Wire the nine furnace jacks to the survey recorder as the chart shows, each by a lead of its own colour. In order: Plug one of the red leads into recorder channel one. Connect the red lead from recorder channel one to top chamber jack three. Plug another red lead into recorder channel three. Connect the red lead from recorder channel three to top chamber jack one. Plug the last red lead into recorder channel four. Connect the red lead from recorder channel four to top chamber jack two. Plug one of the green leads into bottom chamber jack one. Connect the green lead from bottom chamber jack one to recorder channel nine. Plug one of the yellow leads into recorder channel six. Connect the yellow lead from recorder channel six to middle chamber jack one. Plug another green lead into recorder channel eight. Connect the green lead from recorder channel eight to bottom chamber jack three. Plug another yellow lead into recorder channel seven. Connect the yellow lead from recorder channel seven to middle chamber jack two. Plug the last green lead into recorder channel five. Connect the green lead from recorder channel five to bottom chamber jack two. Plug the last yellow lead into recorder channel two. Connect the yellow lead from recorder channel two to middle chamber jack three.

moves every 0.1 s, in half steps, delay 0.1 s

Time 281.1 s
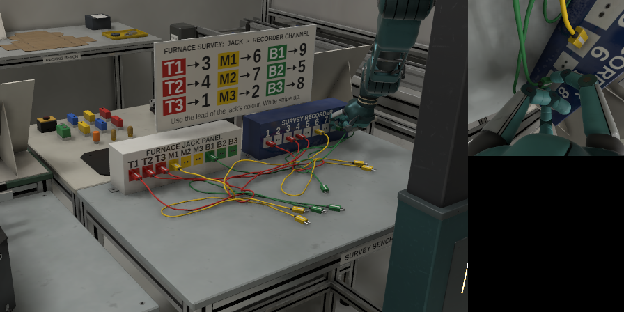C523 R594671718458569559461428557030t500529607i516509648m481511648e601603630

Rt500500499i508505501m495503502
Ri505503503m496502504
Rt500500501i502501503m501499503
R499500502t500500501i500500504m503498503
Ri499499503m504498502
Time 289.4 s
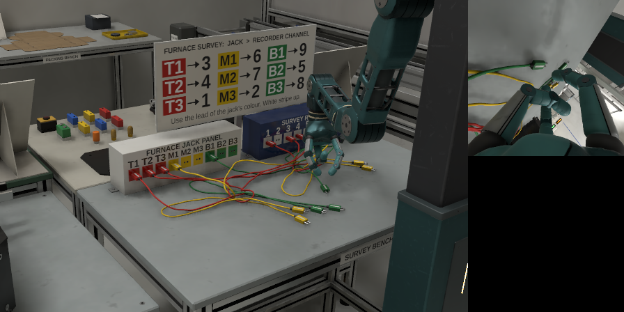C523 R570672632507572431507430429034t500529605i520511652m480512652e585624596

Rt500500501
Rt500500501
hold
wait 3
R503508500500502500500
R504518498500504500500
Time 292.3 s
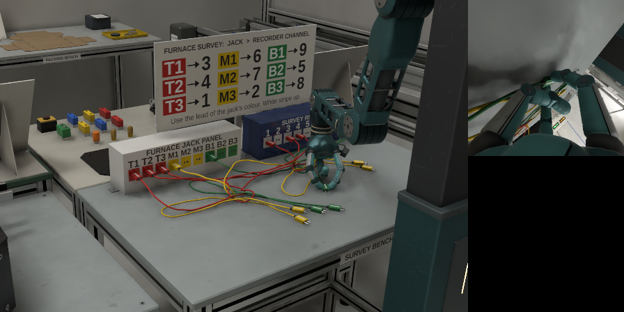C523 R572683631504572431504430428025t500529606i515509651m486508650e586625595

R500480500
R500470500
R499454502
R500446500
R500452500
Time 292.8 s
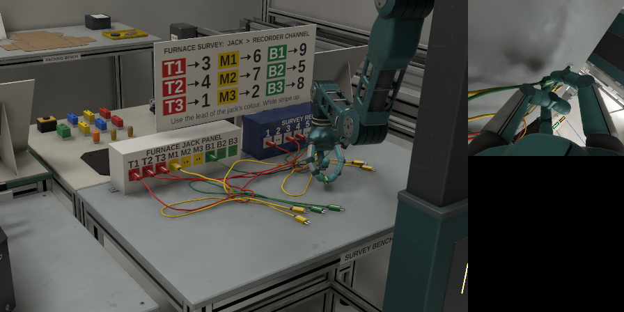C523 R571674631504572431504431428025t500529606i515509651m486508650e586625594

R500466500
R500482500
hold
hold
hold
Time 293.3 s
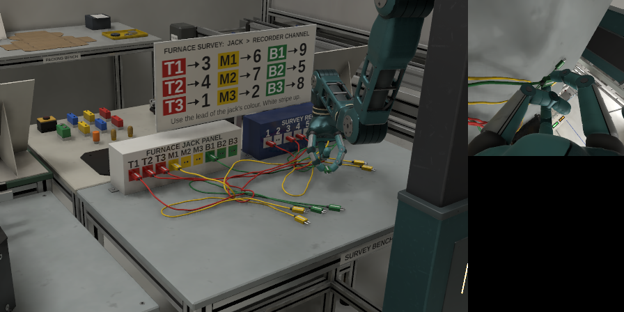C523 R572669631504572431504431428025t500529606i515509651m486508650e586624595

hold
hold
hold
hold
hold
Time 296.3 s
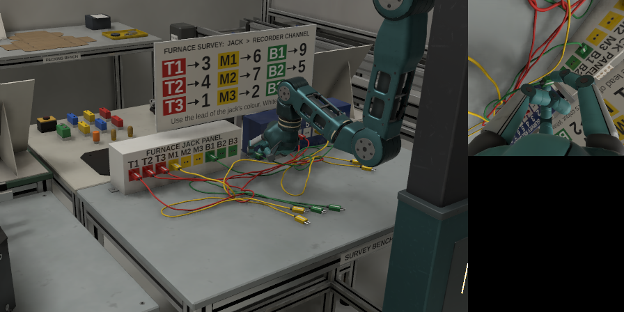C523 R523666642457571555455430555025t500529606i515509650m486508650e586628575

R460522542497514500500
R469518542
R480512533
R487508518
R493502508
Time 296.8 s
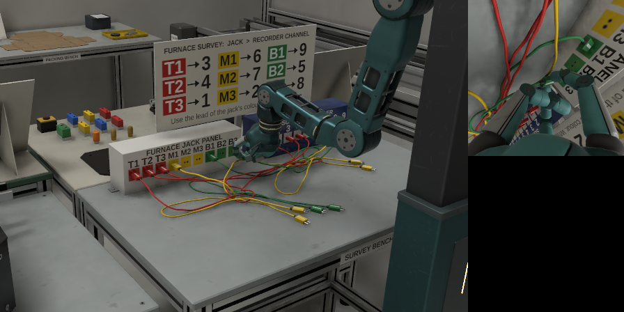C523 R516671651460572557458431559025t500529606i515509650m486508650e578626583

hold
hold
hold
hold
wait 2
R496500505500502500500
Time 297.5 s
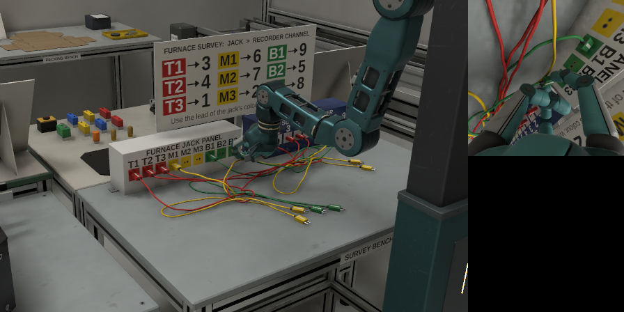C523 R516671651460572557458431559025t500529606i515509650m486508650e578626583

R494500510500504500500
R488500516500506500500
R486498519500506500500
R486500519500504500500
R486500519
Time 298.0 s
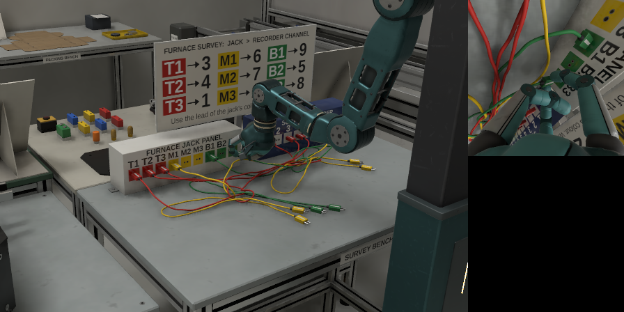C523 R513671655463572558461431560025t500529606i515509650m486508650e575625586

R487502518500502500500
R488502516
R490502515
R493502515
R494502513
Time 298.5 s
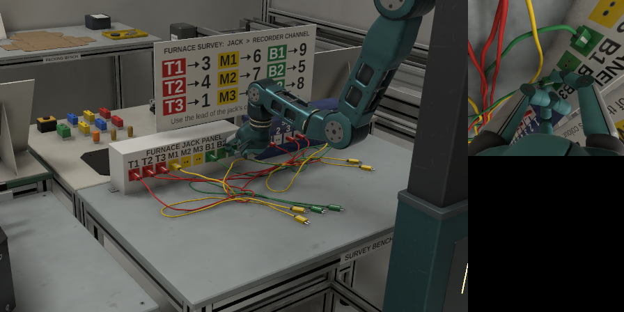C523 R511671657463572559461431561025t500529606i514508650m486508650e572624589

hold
hold
Ri507504498m493504498
hold
Ri507504498m493504498
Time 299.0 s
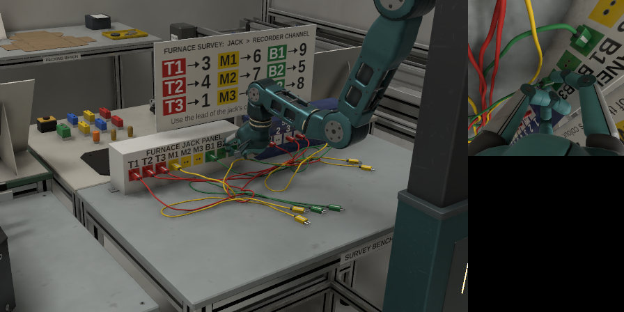C523 R511671659463572559461430561031t500529606i518510648m482510648e572624589

R497502503500500500500i509505501m491505501
Ri504502503m496502503
Ri499500503
Ri494497502m502499502
R499500502i493496502
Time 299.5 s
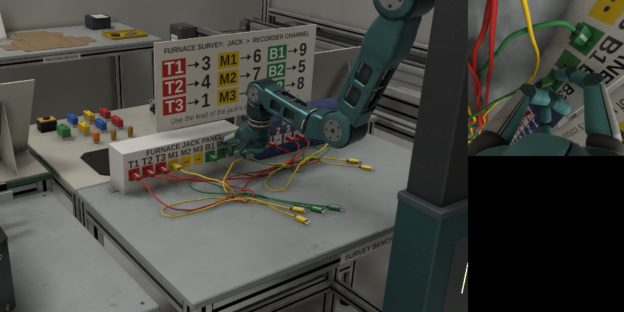C523 R511671659463572559461430560037t500529606i520512650m476514650e572624589

Ri499500503m501499501
Ri503502502m501499502
Ri507504501
Ri510506500m501500502
Ri510506500m500500501
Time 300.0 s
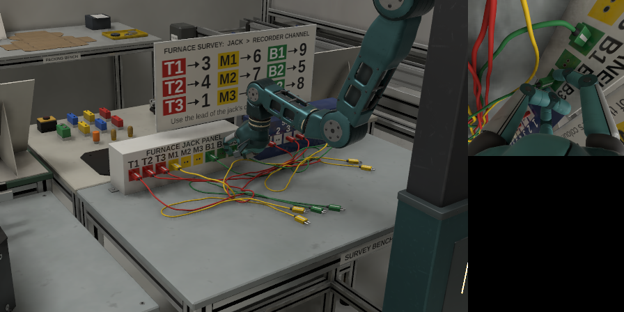C523 R511671659463572559461430561036t500529606i521512651m478513653e572624589

R499500502i511506501m500500499
R503500497i510506502
R508498491500498500500i507504504
R517498480500496500500i500500503
R525500471500494500500i493496502
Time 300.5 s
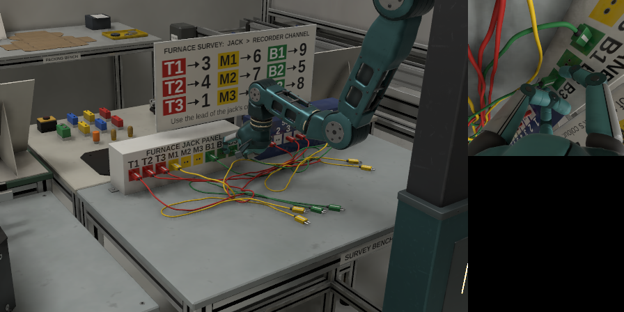C523 R513671657462572558460430560043t500529606i530517654m478513652e574625587

R524500473500494500500i492495499
R517500480
R508500491m500500501
hold
hold
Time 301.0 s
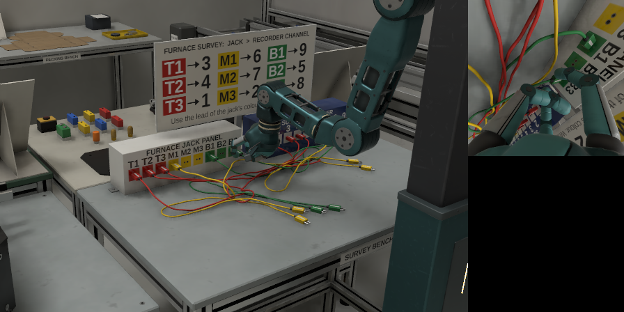C523 R516671652460572557459430559037t500529606i522513653m478513652e578626584

hold
Ri492495500m508495500
Ri491495500m509495500
Ri492495500m508495500
hold
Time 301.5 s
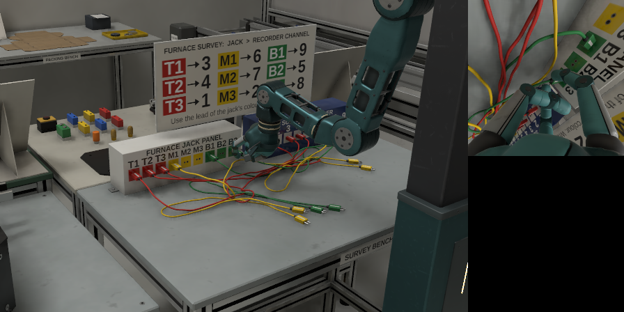C523 R516671653461572557459430559026t500529606i515509653m485509653e578626584

hold
hold
Ri498499499
Ri497499498
hold
Ri497498498
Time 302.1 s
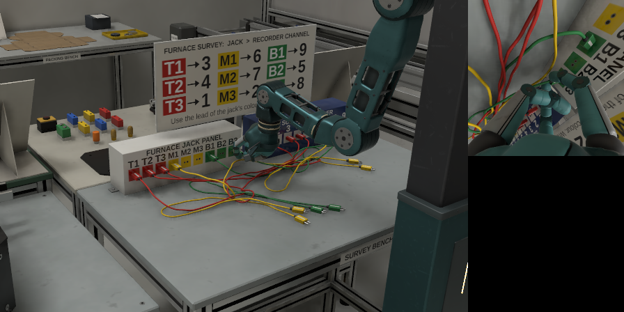C523 R516671653461572557459430559022t500529606i512507652m488507653e578626584

Rt500500499
Rt500500499
Rt500500501i498499500
R499500504t500500501
R496500507
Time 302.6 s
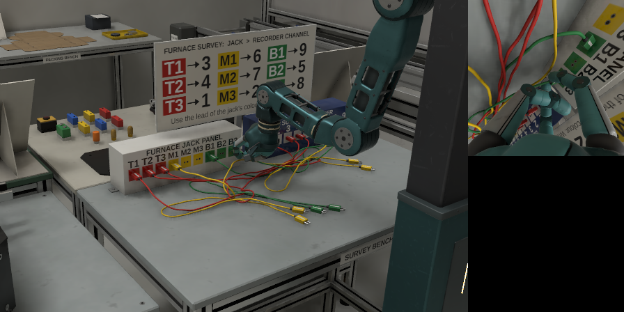C523 R516671652461572557459430559022t500529606i512507652m488507653e578626584

R490498512t500500498i499499500
R486498517
R479496521i499499499
R473496525m498501501
R471496528i498499498m496502502
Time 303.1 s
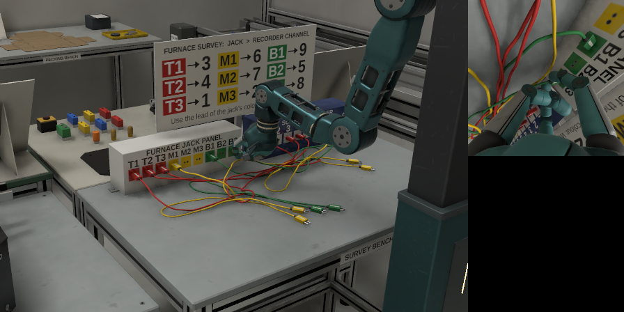C523 R515671653461573557458432560021t500529605i512507653m489506651e576626585

R472498526t500500501i497498498m494504503
R478498523m491505505
hold
R480498523502498504500
hold
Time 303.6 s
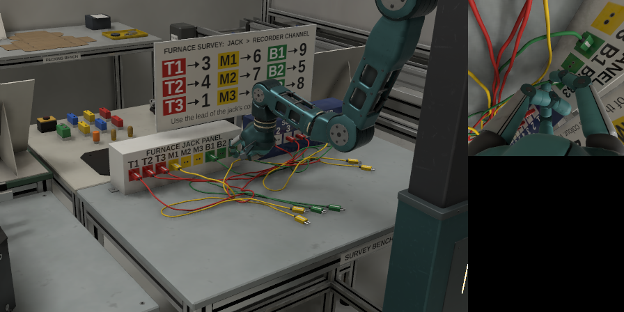C523 R514671654462573557458432560020t500529606i513508652m491505650e575625587

hold
R481498518
R487498512
R495492503
R504484493503500503500t500500499i498499501m494503504
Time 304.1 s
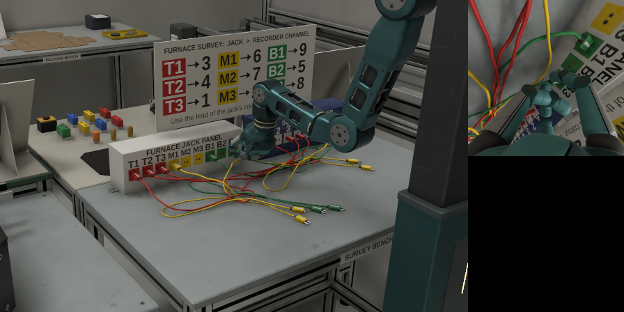C523 R514671654461573557459431560020t500530606i513507652m491505650e576625586

R520472483503506503500i498499501m493504505
R538464477503516503500t500500501m492504504
R558466485503534503500i499500500m498501501
R569470499505550504500i501500500m503498498
R576478516503562505500m505497497
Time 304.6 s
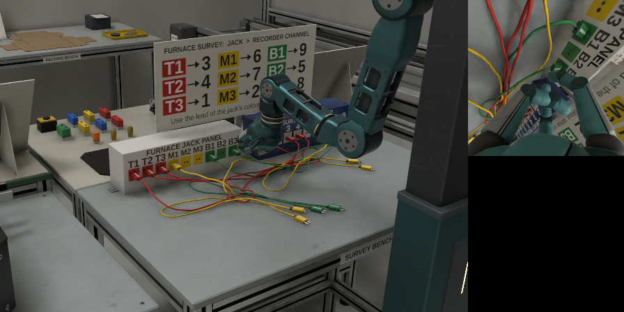C523 R523663651469570564471429564025t500530606i511506653m483510655e582627580

R578482526503570505500
R582488531503572505500
R583488532505574504500
R583492532502574504500
R582494534500574503500
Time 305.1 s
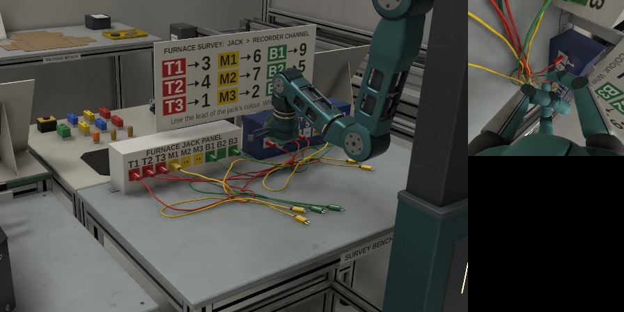C523 R543660657505568573511427567022t500530606i512507653m488507653e583628579

R583500535499574502500
R582504537499574502500
R583510538497574503500
R585512539497572503500
R587514541497572503500
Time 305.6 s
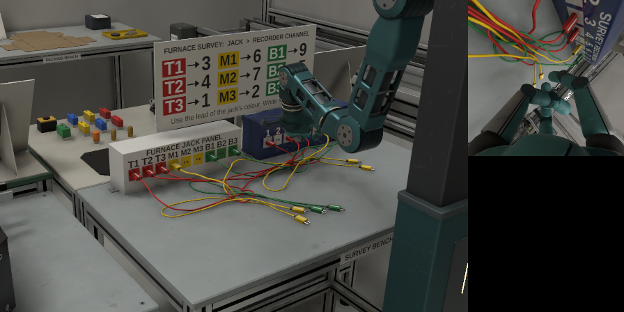C523 R565660665547569555551428546022t500530606i512507653m488507653e581626588

R588518542496572502500
R588522542493572502500t500500499
R585526539493568502500t500499498
R570532532494556500500
R553536525494542500500
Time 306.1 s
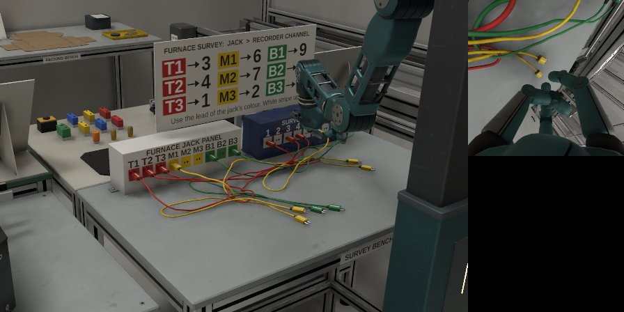C523 R590666675569572509571430506021t500529605i512507653m488507653e581618610

R531532513497524500500
R513526506t500501501
R503514500502500501500t500501502
R498504499
hold
